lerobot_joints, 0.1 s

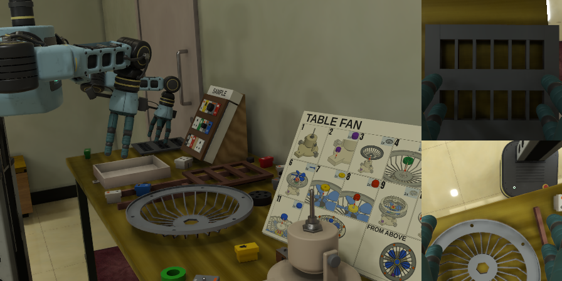R joints 77 86 -77 135 100 -100 -41, 285 -299 210, -26 0 -97, 0 100 0, 112, tips 19 -66 131, 19 66 131, -19 66 131, -19 -66 131. L joints 33 55 -32 67 64 -104 -81, 408 476 45, -34 -6 -94, -19 98 0, 104, tips 19 60 131, 19 -60 131, -19 -60 131, -19 60 131. Torso joints 740. Base. Camera 343 -1472 481, 14 96 -23, 99 -16 -6
{"right_j1.pos": 76.6, "right_j2.pos": 86.3, "right_j3.pos": -77.3, "right_j4.pos": 134.6, "right_j5.pos": 100.1, "right_j6.pos": -99.7, "right_j7.pos": -40.7, "right_grip.pos": 100, "right_thumb_x.pos": 18.6, "right_thumb_y.pos": -65.9, "right_thumb_z.pos": 131.1, "right_index_x.pos": 18.6, "right_index_y.pos": 65.7, "right_index_z.pos": 131.2, "right_middle_x.pos": -18.6, "right_middle_y.pos": 65.7, "right_middle_z.pos": 131.2, "right_ring_x.pos": -18.6, "right_ring_y.pos": -65.7, "right_ring_z.pos": 131.2, "left_j1.pos": 32.7, "left_j2.pos": 55.3, "left_j3.pos": -32.4, "left_j4.pos": 66.9, "left_j5.pos": 64.5, "left_j6.pos": -103.5, "left_j7.pos": -81.3, "left_grip.pos": 93, "left_thumb_x.pos": 18.6, "left_thumb_y.pos": 59.8, "left_thumb_z.pos": 131.2, "left_index_x.pos": 18.6, "left_index_y.pos": -60.0, "left_index_z.pos": 131.3, "left_middle_x.pos": -18.6, "left_middle_y.pos": -60.0, "left_middle_z.pos": 131.3, "left_ring_x.pos": -18.6, "left_ring_y.pos": 60.0, "left_ring_z.pos": 131.3, "t1.pos": 740.1, "forward.pos": 0.0, "left.pos": 0.0, "turn_left.pos": 0.0}

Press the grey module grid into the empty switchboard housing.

{"right_j1.pos": 76.6, "right_j2.pos": 86.3, "right_j3.pos": -77.3, "right_j4.pos": 134.6, "right_j5.pos": 100.1, "right_j6.pos": -99.7, "right_j7.pos": -40.7, "right_grip.pos": 100, "right_thumb_x.pos": 18.6, "right_thumb_y.pos": -65.8, "right_thumb_z.pos": 131.2, "right_index_x.pos": 18.6, "right_index_y.pos": 65.7, "right_index_z.pos": 131.2, "right_middle_x.pos": -18.6, "right_middle_y.pos": 65.7, "right_middle_z.pos": 131.2, "right_ring_x.pos": -18.6, "right_ring_y.pos": -65.7, "right_ring_z.pos": 131.2, "left_j1.pos": 32.5, "left_j2.pos": 53.7, "left_j3.pos": -33.3, "left_j4.pos": 64.1, "left_j5.pos": 63.2, "left_j6.pos": -101.2, "left_j7.pos": -82.5, "left_grip.pos": 93, "left_thumb_x.pos": 18.6, "left_thumb_y.pos": 60.0, "left_thumb_z.pos": 131.7, "left_index_x.pos": 18.6, "left_index_y.pos": -60.3, "left_index_z.pos": 130.4, "left_middle_x.pos": -18.6, "left_middle_y.pos": -60.3, "left_middle_z.pos": 130.4, "left_ring_x.pos": -18.6, "left_ring_y.pos": 60.2, "left_ring_z.pos": 130.4, "t1.pos": 740.2, "forward.pos": 0.0, "left.pos": 0.0, "turn_left.pos": 0.0}
